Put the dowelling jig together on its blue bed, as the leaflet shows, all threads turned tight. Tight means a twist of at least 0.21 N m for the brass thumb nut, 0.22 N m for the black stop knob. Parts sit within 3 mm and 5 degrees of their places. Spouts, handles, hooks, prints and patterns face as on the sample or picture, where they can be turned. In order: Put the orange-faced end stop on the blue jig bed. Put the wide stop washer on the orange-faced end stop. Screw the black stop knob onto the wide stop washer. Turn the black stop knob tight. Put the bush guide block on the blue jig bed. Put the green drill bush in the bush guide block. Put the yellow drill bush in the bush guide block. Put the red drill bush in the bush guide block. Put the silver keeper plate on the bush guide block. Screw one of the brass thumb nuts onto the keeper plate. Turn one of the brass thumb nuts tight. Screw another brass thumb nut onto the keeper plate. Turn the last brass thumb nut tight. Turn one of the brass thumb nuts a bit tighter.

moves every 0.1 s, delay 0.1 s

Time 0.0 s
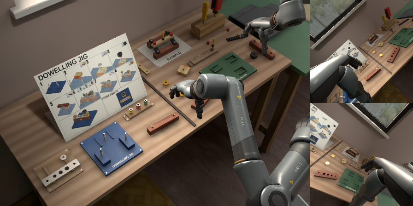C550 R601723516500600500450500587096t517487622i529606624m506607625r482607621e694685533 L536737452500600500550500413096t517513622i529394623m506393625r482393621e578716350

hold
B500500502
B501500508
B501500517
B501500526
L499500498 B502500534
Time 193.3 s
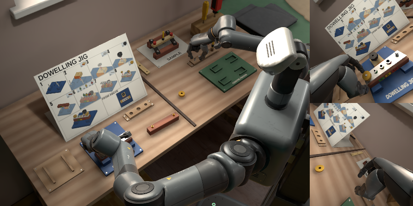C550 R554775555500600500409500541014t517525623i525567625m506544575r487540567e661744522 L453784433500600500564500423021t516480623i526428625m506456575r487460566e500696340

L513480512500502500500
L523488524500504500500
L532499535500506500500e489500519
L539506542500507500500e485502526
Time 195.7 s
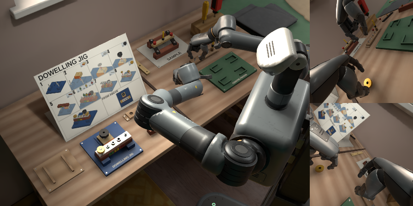C550 R554775555500600500409500541014t517525623i525567625m506544575r487540567e661745522 L537793523500600500519500402027t516483623i526424625m506456575r487460566e503713423

hold
hold
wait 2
L498504499
L497509499
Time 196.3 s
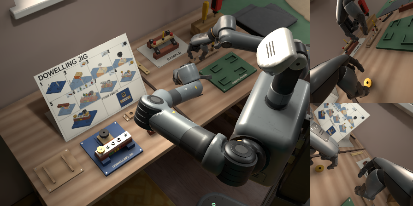C550 R554775555500600500409500541014t517525623i525567625m506544575r487540567e661745522 L537793523500600500519500402027t516483623i526424625m506456575r487460566e503713422

L497514500
L498517500t501498500i500503500
L499515500t501495500e502507501
L499511500t500497500i500502500
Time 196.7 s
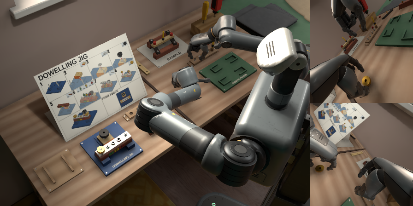C550 R554775555500600500409500541014t517525623i525567625m506544575r487540567e661745522 L535798523500600500519500402026t517483623i526424625m506456575r487460566e503717422

L500507500t500496500i500505500
L501503499t500496500
L500500500i500505500
Lt500496500i500505500
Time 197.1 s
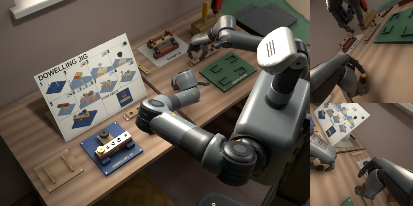C550 R554775555500600500409500541014t517525623i525567625m506544575r487540567e661745522 L535802523500600500519500402019t517478623i526430625m506456575r487460566e504718423

L500500500t500496500i500505500
Lt500496500i500505500
Lt500499500i500501500
Lt500495499i499506498m500500499r500500499
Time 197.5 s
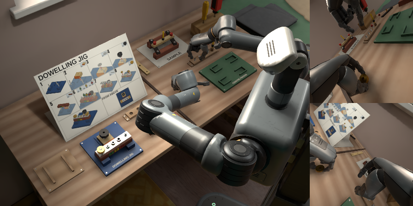C550 R554775555500600500409500541014t517525623i525567625m506544575r487540567e661745522 L535802523500600500519500402013t517475624i525434625m506456575r487460566e504718423

Lt501490498i499510497m500500497r500500497
Lt501488497i499513496
L500499500t502488497i499512496m500500497r500500497
L500493499t502487497i499513496m500500497r500500497
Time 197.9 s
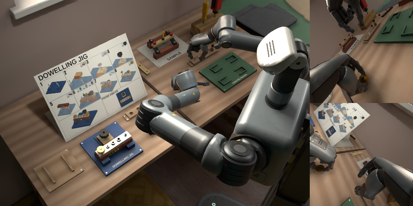C550 R554775555500600500409500541014t517525623i525567625m506544575r487540567e661745522 L535802523500600500519500402011t516474623i525436625m506456572r487460564e504718423

L499486498m500500497r500500497
L495476494500498500500m500500497r500500497
L490469488500495500500
L480471477500489500500t503487497m500500497r500499498e485478478
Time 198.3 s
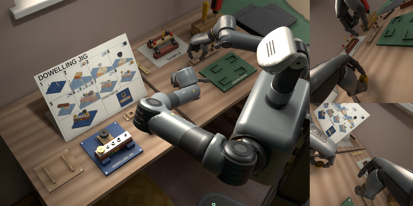C550 R554775555500600500409500541014t517525623i525567625m506544575r487540567e661745522 L534794521500600500521500402011t515474623i525436625m506456568r487460560e502715421

L470479465500484499500e481481468
L463486458500481499500m500500497r500499498
L460490455499480500500
L460493453499479500500e485492459
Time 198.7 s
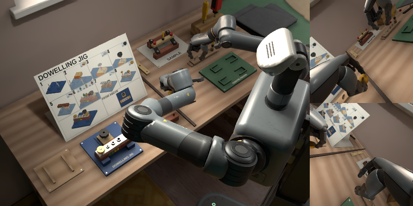C550 R554775555500600500409500541014t517525623i525567625m506544575r487540567e661746522 L521786506500600501544501410011t516474623i525436625m506456565r487459558e494708408

L460493453500479500500t504487497m500499499r500499499e489491459
L460493453499479500500e491491457
L460493453499478500500e494492458
L459492453499478500500e497492459
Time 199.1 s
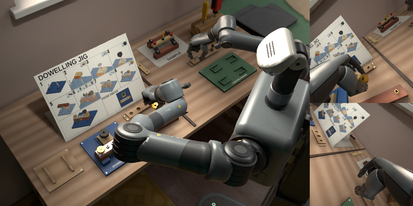C550 R554775555500600500409500541014t517525623i525567625m506544575r487540567e661746522 L504782485500600501570500428012t516474623i525436625m506455564r487458557e489704389

L459493453499479500500e500492460
L460493454499479500500e502493460
L462494456499480500500e504493463
L468494463499483500500e505494470
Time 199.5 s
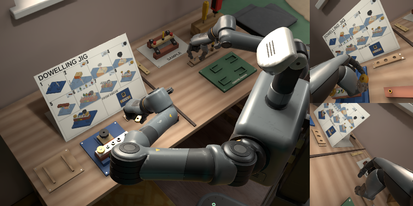C550 R554775555500600500409500541014t517525623i525567625m506544575r487540567e661745522 L486779465500600501589500454012t517474623i525436625m506455564r487458556e489701371

L475496471499486500500e505494480
L484501482500491501500
L492505492500496501500
L498505497
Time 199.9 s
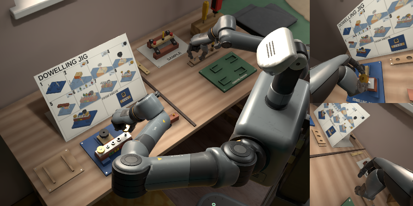C550 R554775555500600500409500541014t517525623i525567625m506544575r487540567e661745522 L477778454500600501595500470012t517474623i525436625m506455564r487458556e491699361

hold
L500500500
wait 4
L500500500
L501502500
L501504501
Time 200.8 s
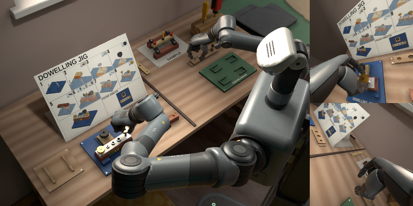C550 R554775555500600500409500541014t517525623i525567625m506544575r487540567e661745522 L477779454500600500595500470012t517474623i525436625m506455564r487458556e491700361

L500505501
L500505500
L500505499
L500505500
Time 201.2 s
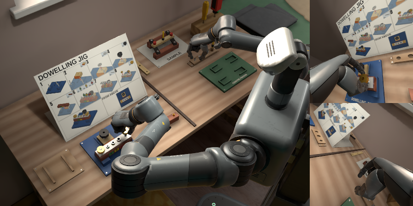C550 R554775555500600500409500541014t517525623i525567625m506544575r487540567e661745522 L477781454500600500595500470012t517474623i525436625m506455564r487458556e490701361

L501505500
L501505500
L500505500
L500504500
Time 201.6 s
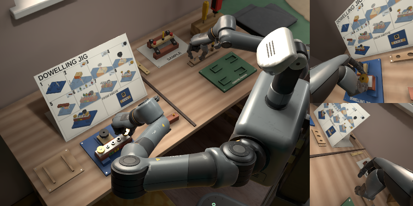C550 R554775555500600500409500541014t517525623i525567625m506544575r487540567e661745522 L477784454500600500595500470012t517474623i525436625m506455564r487458556e490702362

L500503500
L500502500
hold
hold
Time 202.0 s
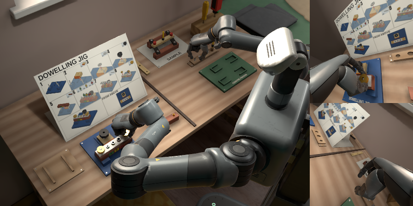C550 R554775555500600500409500541014t517525623i525567625m506544575r487540567e661745522 L477785454500600500595500470012t517474623i525436625m506455564r487458556e490703362

L500501500500511500500
L499501500500523500500
L499501501500536500500e508492479
L499502501499546500500
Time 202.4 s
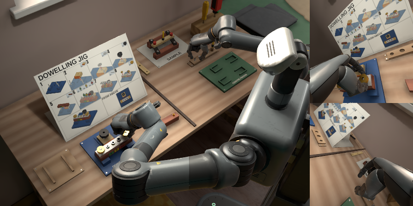C550 R554775555500600500409500541014t517525623i525567625m506544575r487540567e661745522 L477785454500600500586500449012t517474623i525436625m506455564r487458556e491703358

L500502501499549500500
L500502501500548499500e505478500
L500502501500541499500
L500502500500530500500t502489497i499510497r500499500
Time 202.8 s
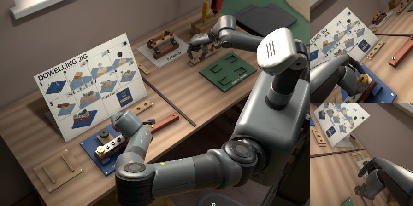C550 R554775554500600500409500541014t517525623i525567625m506544575r487540567e661745522 L477785455500600500533500405012t517474623i525436625m506455564r487458556e494695353

L499501495500517500500t501496499i500504499
L499500488t500501500i500499500r500501500e505491496
L505500485r500501500e504504484
L513501484500499500500t500504500i500502499
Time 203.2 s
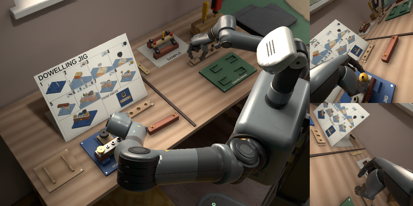C550 R554776555500600500409500542014t517525623i525567625m506544575r487540567e661745522 L477785453500600500512500401015t517473623i526429626m506455564r487458556e495686357

R499498497 L515502478500493500500t500504500i500505499
L512502473499485500500t500505500i500503499m500500501r500500501
L497500475500481500500i500502499m500501505r500501505
L483498482500480500500m500502507r500500506
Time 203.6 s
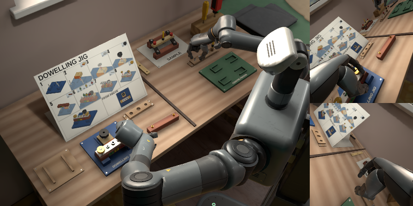C550 R554775554500600500409500541014t517525623i525567625m506544575r487540567e661745522 L482785444500600500526500403019t517478623i526430625m506455564r487458557e498692345

R500501501 L479497498500481500500i500499500m500501507r500501505
L481497514500481500500i500499500m500500506r500501505
R501501502 L492499521500481500500i500499500r500501504
R501500501 L503500521500482500500
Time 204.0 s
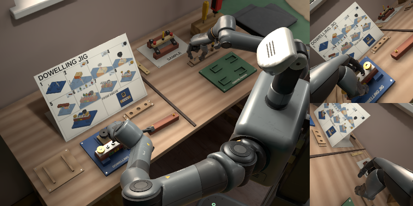C550 R553775554500600500409500541014t517525623i525567625m506544575r487540567e661745522 L474784444500600500553500415020t517479623i526429625m506457573r487460564e499696342

L510501517500489500500e490506518
L514503513m500500501r500500501e493503514
R500500499 L519503509i500501500
L523502503500501500500
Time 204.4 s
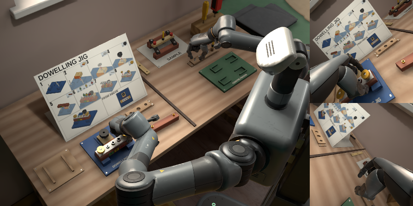C550 R553775555500600500409500541014t517525623i525567625m506544575r487540567e661745522 L477785451500600500564500424023t517479623i526423625m506457575r487460566e495699349

R501499500 L525501493i499507499
L521501481i499508499
L504501472i499509499
L486500471i500502500
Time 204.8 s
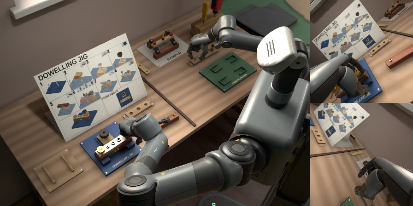C550 R554775555500600500409500541014t517525623i525567625m506544575r487540567e661745522 L486785447500600500564500423020t517480623i526429625m506457575r487460567e495701346

L475498488i500498500
L472496507e497493508
L482497518e491495519
L495500521
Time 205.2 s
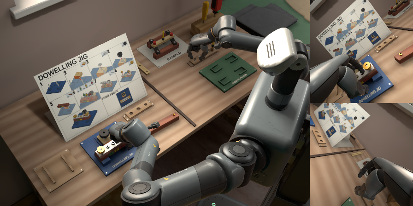C550 R554775554500600500409500541014t517525623i525567625m506544575r487540567e661745522 L476784444500600500564500423021t517480623i526428624m506457575r487460567e498699342

L505502518
L512503514i500499501
L519503509
L524502504i500504500
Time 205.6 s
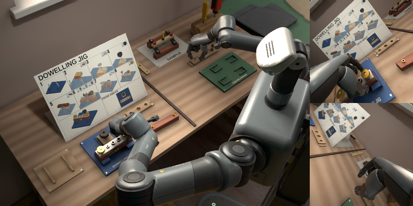C550 R553775554500600500409500541014t517525623i525567625m506544575r487540567e661745522 L477785451500600500564500423023t517479623i526423625m506457575r487460567e495699349

L525501493i499507499
L521501481500500500500i499509499
L504501472i499507499
L486500472
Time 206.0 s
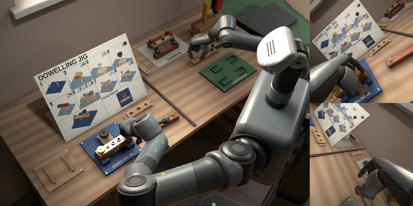C550 R554775555500600500409500541014t517525623i525567625m506544575r487540567e661745522 L486785447500600500564500423020t517480623i526429625m506457575r487460567e495701346

L475498488i500499500e507491491
L472496507i500497500
L482496518
L495499521
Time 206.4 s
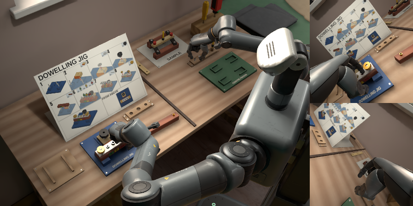C550 R554775555500600500409500541014t517525623i525567625m506544575r487540567e661745522 L476784444500600500564500423020t517480623i526429625m506457575r487460567e498698342

L505502517
L512504514
L519503510
L524502505
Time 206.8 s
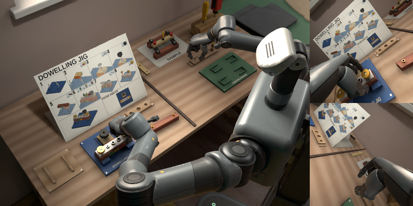C550 R553775554500600500409500541014t517525623i525567625m506544575r487540567e661745522 L477785451500600500564500424023t517479623i526423625m506457575r487460567e495700349

L525502493i499507500
L522501481i499508500
L504500472i499507499e512495477
L486500471i500503499
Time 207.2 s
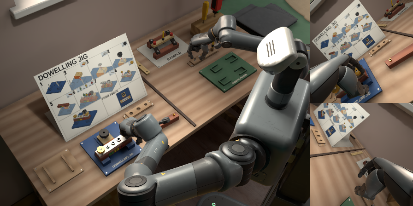C550 R554775555500600500409500541014t517525623i525567625m506544575r487540567e661745522 L486785447500600500564500423020t517480623i526429625m506457575r487460567e495701346

L475498488i500499500
L472497507
L481496518i500498500
L495499521
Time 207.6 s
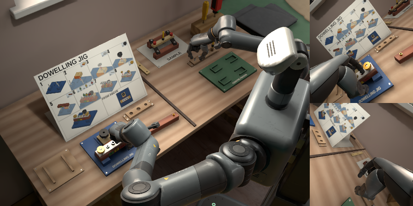C550 R554775554500600500409500541014t517525623i525567625m506544575r487540567e661745522 L476784444500600500564500423020t517480623i526429625m506457575r487460567e498699342

L506502518i500499500
L513504514
L519503509e496502509
L523502504
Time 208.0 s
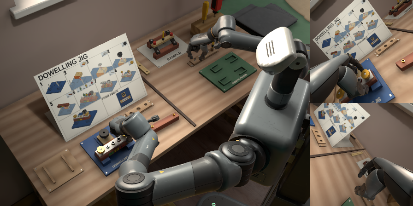C550 R553775554500600500409500541014t517525623i525567625m506544575r487540567e661745522 L477785451500600500564500424023t517479623i526423625m506457575r487460567e495700349

L525501493i499507499
L521501481i499508499
L504501472i499507499
L486500472i500503500
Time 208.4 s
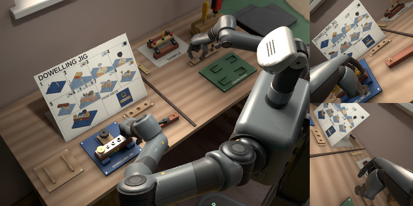C550 R554775555500600500409500541014t517525623i525567625m506544575r487540567e661745522 L486785447500600500564500423021t517480623i526429625m506457575r487460567e495701347

L475498488i500499500
L472495507
L482496518e492495516
L495499521e490498520
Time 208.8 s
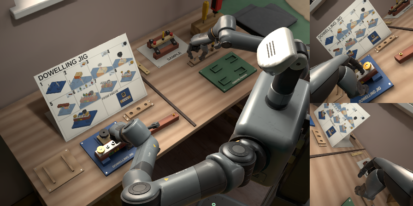C550 R554775554500600500409500541014t517525623i525567625m506544575r487540567e661745522 L476784444500600500564500423020t517480623i526429624m506457575r487460567e498699342

L505502518e491502517
L511504514i500498501
L512504509
hold
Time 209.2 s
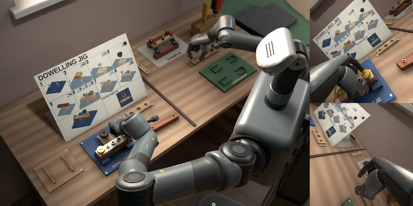C550 R553775554500600500409500541014t517525623i525567625m506544575r487540567e661745522 L477785451500600500564500424023t517480623i526424625m506457575r487460567e495699349

hold
Li500505499
Li500506499
Li499507499
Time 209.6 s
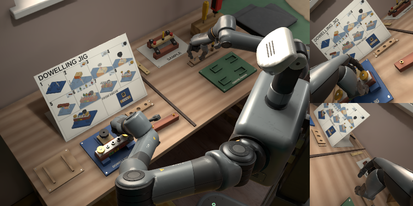C550 R554775555500600500409500541014t517525623i525567625m506544575r487540567e661745522 L478785452500600500564500423023t517479623i526424625m506457575r487460567e494700350

Li499508499
hold
Li499508499
Li499509499
hold
L510501499i499510498
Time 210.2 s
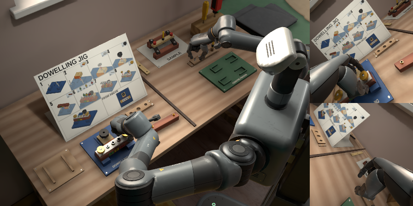C550 R554775555500600500409500541014t517525623i525567625m506544575r487540567e661745522 L477785452500600500564500423022t517480623i526425625m506457575r487460567e494700350

L519501499
L524501491i499511498
L522501480i499512498
L504500471
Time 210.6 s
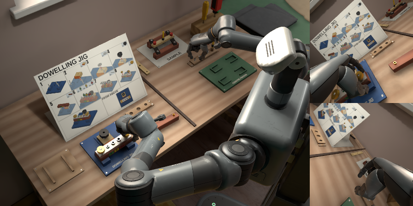C550 R554775555500600500409500541014t517525623i525567625m506544575r487540567e661745522 L484786452500600500564500423021t517480623i526427625m506457575r487460567e494701349

L486500471i500499500
L474498487i501494501e507492490
L471495506i501493501e497492509
L482496518
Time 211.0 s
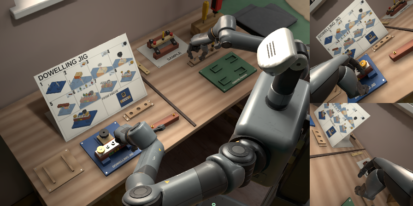C550 R554775554500600500409500541014t517525623i525567625m506544575r487540567e661745522 L480785441500600500564500423018t517480623i525433624m506457575r487460567e499699340

L496499522
R501500500 L506502518
L512504514i500498501
L519504509
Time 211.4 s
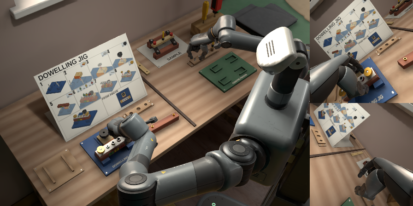C550 R553775555500600500409500541014t517525623i525567625m506544575r487540567e661745522 L475785449500600500564500424021t517479623i526427625m506457575r487460567e495699348

L523502504
L525501493i499506499
R500499499 L522501481i499509499
L505501472i499509499e512494477
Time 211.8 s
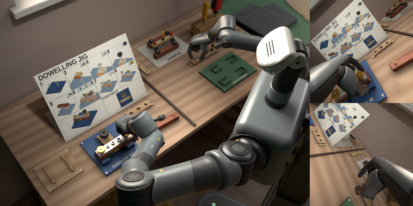C550 R554776555500600500409500541014t517525623i525567625m506544575r487540567e661745522 L483785451500600500564500423024t517480623i526422626m506457575r487460567e494701349

L486500471e514492477
L474497487i500499500
L472496506
L482496518i500498500
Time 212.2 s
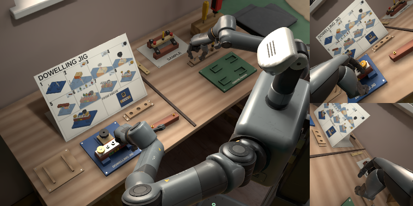C550 R554775554500600500409500541014t517525623i525567625m506544575r487540567e661745522 L480785441500600500564500423020t517480623i526430625m506457575r487460567e499699341

L495499521
L505502517
L512504514
L519504510
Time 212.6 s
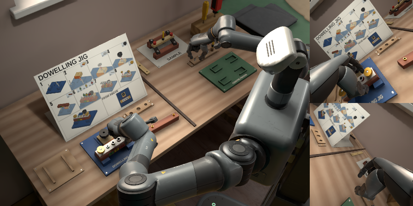C550 R553775555500600500409500541014t517525623i525567625m506544575r487540567e661745522 L475785449500600500564500423021t517480623i526427625m506457575r487460567e495699347

L523503504
L525501493i499506499e503500494
L521500481i499508499e508497484
L505500472i499509499
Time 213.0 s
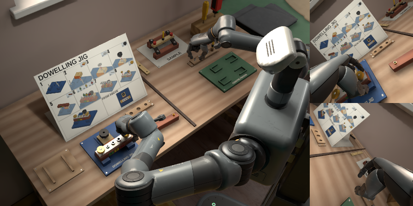C550 R554776555500600500409500541014t517525623i525567625m506544575r487540567e661745522 L483786451500600500564500423024t517480623i526422625m506457575r487460567e494701349

L486500470
L475498486i500499500
L472495506
L481496519
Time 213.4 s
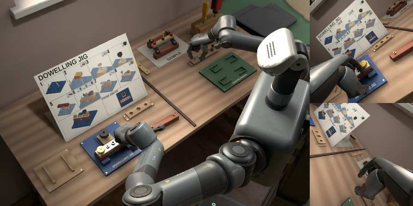C550 R554775554500600500409500541014t517525623i525567625m506544575r487540567e661745522 L480785441500600500564500423020t517480623i526430624m506457575r487460567e499699340

L495499522
L506503518e491501517
L511504513
L511504508
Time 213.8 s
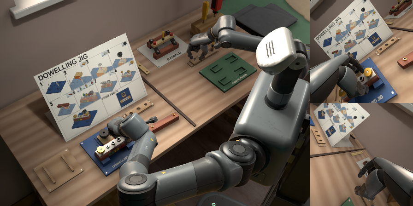C550 R553775555500600500409500541014t517525623i525567625m506544575r487540567e661745522 L475785449500600500564500423021t517480623i526427625m506457575r487460567e495699348

Li500503500
Li500505500
hold
Li499506500
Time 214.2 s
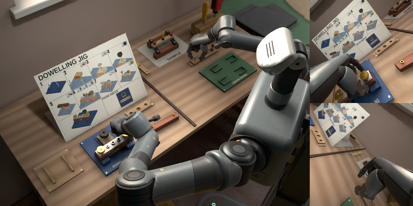C550 R554775555500600500409500541014t517525623i525567625m506544575r487540567e661745522 L477785452500600500564500423023t517480623i526424625m506457575r487460567e494700350

Li499507499
Li499508499
hold
Li499508499
Li499509498
L504501499
L511501499i499509498
